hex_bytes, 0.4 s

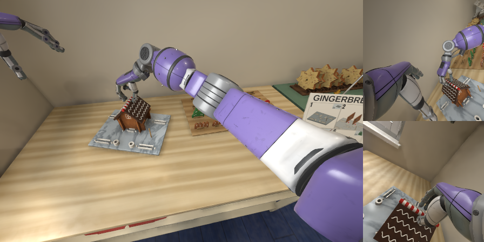R -234 350 485, -14 99 -1, -98 -14 13, 23, tips 15 27 125, 24 65 125, 6 66 125, -10 41 64. L -376 139 365, 11 97 24, -40 26 -88, 96, tips 15 12 123, 21 -106 124, 4 -106 125, -13 -107 122. Base. Camera 513, 0 71 70, 100 0 0

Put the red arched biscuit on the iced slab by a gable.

80C83967F800800800C298008008008008008008008008008007FD816800800800800800800000800800800800800800800800800800800800800800800
